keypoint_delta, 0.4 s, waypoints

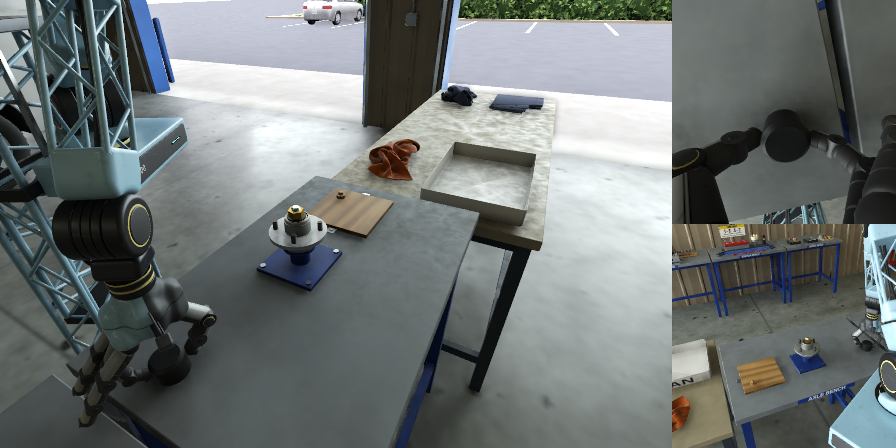R -293 519 367, 0 100 1, -78 1 -62, 54, tips 0 -38 163, 30 123 158, 0 39 168, -30 124 158. Camera 545, -1 55 83, 100 2 0

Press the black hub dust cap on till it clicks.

R500500500487500489514499510t500522493i500488510m500462484r500487510
